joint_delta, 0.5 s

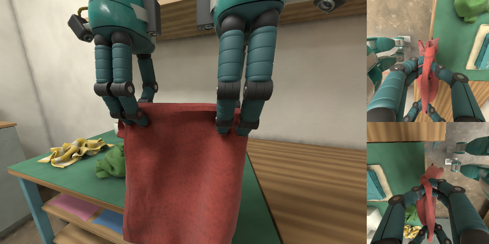R joints 111 38 -76 109 104 -87 -88, 357 16 250, 5 0 -100, -100 -4 -5, 0, tips 0 -8 144, 12 8 147, -12 9 147. L joints 93 64 -60 126 -78 96 86, 353 150 251, 5 1 -100, 100 5 5, 3, tips 0 11 145, 12 -9 147, -12 -9 147. Torso joints 480. Base. Head 18 14. Camera 198 30 285, 92 29 -25, 30 -95 0

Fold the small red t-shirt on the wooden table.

R499503501502501500500500t500524486i500477488m500479489 L502497500499501501502497t500474485i500523488m500523487 B501465500
